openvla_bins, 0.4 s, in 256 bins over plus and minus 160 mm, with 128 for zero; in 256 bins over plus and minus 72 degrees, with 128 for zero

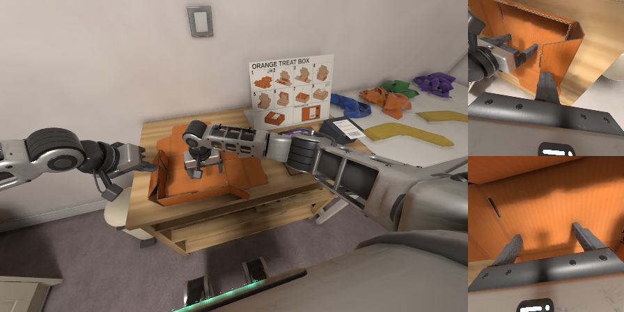R -107 64 602, -1 60 80, -97 19 -16, 100. L -248 36 466, 28 22 94, -92 34 19, 0. Base. Head -15 50. Camera 516, 0 -64 -76

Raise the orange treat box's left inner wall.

128 128 128 128 128 128 232 140 107 108 111 115 138 0 128 128 128 128 128
